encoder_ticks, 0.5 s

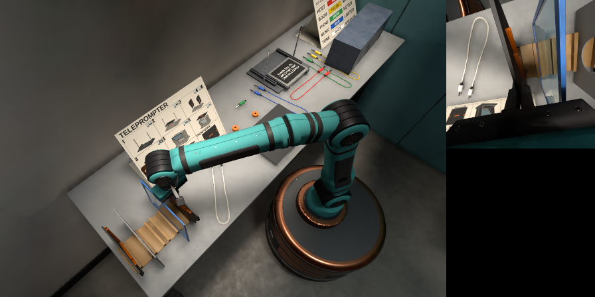R joints -46 12 87 -2 83 57, 566 506 144, 0 -4 -100, 20 98 -4, 5. Base. Camera 216 742 1058, 29 -46 -84, -85 -53 0
1530,2187,3034,2031,2990,2698,5,0,0,2048

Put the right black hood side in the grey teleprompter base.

1530,2185,3004,2033,3019,2697,0,0,0,2048
